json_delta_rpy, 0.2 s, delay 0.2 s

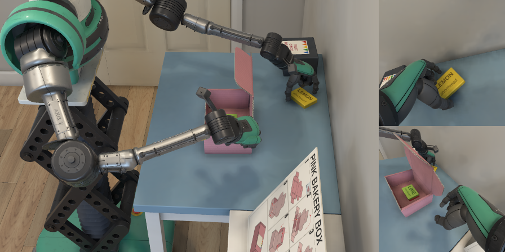R 469 -216 1004, -24 35 -90, 83 56 0, 12, tips 15 28 124, 15 66 125, 7 43 74, -10 40 66, -21 39 60. L 672 144 864, 2 -7 -100, -91 -42 1, 53, tips 15 0 124, 15 -94 125, 7 -43 74, -10 -40 66, -21 -39 60. Base. Camera 493 -1341 2080, -9 73 -67, 100 8 -5

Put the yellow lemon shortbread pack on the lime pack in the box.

{"left": {"grip": 0.38, "thumb": {"thumb_x": 0.0, "thumb_y": -9.5, "thumb_z": 0.0}, "index": {"index_x": 0.0, "index_y": 9.6, "index_z": 0.0}}}
